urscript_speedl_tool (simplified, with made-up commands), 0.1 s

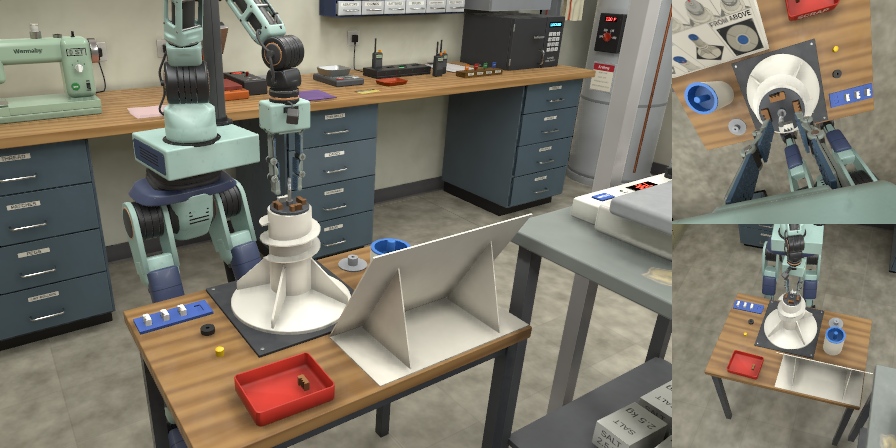R -105 437 1224, 0 100 -1, -85 0 -53, 40. Base. Camera 737, 1 40 92, 100 -1 0

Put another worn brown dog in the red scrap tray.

speedl(in_tool([0.109, 0.003, 0.036, 0.00, 0.00, 0.00]), a=5)
rq_move(181)
set_base([0.000, 0.000, 0.00])
